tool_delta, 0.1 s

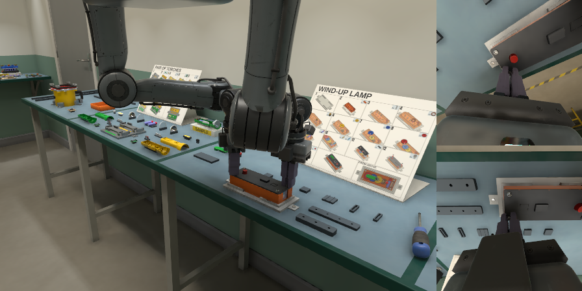R 197 387 788, 0 100 0, -82 0 57, 8. L 48 387 865, 0 100 0, 9 0 -100, 8. Base. Camera 1245, 0 34 94, 100 0 0

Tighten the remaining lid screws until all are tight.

R500500500500500500515 L500501500500500500515
